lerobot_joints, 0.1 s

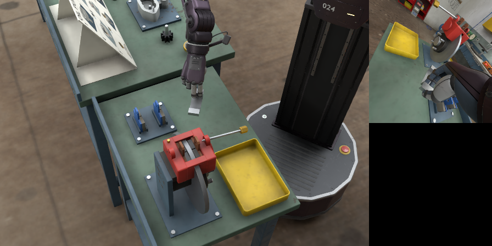R joints 100 81 -126 122 50 -36 42, 422 -278 899, 0 0 -100, 95 32 0, 12, tips 13 26 104, 20 51 105, 5 51 105, -9 35 47, -18 35 43. Torso joints 679. Base. Camera 1209 114 1952, -51 -29 -81, -48 88 0
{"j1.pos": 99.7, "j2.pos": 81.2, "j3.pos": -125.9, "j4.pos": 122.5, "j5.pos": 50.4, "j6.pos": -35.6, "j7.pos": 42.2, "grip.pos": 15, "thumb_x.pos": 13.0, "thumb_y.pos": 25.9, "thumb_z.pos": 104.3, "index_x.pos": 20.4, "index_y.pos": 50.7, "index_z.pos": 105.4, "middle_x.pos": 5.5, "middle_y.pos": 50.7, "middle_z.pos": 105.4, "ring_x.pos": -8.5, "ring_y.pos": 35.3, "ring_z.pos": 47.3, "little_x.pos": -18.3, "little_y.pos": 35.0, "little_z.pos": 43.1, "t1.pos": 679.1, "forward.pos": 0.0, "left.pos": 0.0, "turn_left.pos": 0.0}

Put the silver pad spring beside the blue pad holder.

{"j1.pos": 88.5, "j2.pos": 82.8, "j3.pos": -126.1, "j4.pos": 122.3, "j5.pos": 28.9, "j6.pos": -33.1, "j7.pos": 61.7, "grip.pos": 0, "thumb_x.pos": 13.9, "thumb_y.pos": 35.4, "thumb_z.pos": 101.9, "index_x.pos": 19.4, "index_y.pos": 45.3, "index_z.pos": 103.7, "middle_x.pos": 5.0, "middle_y.pos": 45.7, "middle_z.pos": 103.3, "ring_x.pos": -8.6, "ring_y.pos": 35.5, "ring_z.pos": 47.0, "little_x.pos": -18.0, "little_y.pos": 35.1, "little_z.pos": 43.2, "t1.pos": 679.1, "forward.pos": -0.1, "left.pos": 0.0, "turn_left.pos": 0.0}
